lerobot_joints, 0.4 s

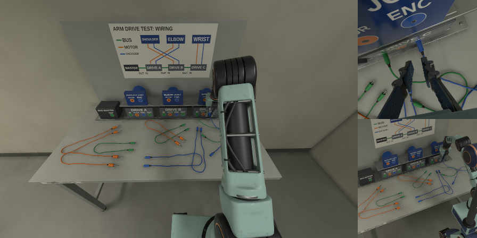R joints -7 45 -17 81 19 41 -15, 689 -45 95, 28 -1 -96, -3 -100 0, 22. Torso joints 321. Base. Camera 4 138 664, 74 3 -67, 4 -100 0
{"j1.pos": -6.5, "j2.pos": 44.9, "j3.pos": -17.0, "j4.pos": 80.5, "j5.pos": 19.5, "j6.pos": 40.9, "j7.pos": -15.1, "grip.pos": 16, "t1.pos": 321.3, "forward.pos": 0.0, "left.pos": 0.0, "turn_left.pos": 0.0}

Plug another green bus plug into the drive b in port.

{"j1.pos": -29.4, "j2.pos": 41.2, "j3.pos": -32.3, "j4.pos": 88.3, "j5.pos": 16.8, "j6.pos": 43.8, "j7.pos": 25.2, "grip.pos": 16, "t1.pos": 321.1, "forward.pos": 0.0, "left.pos": 0.0, "turn_left.pos": 0.0}
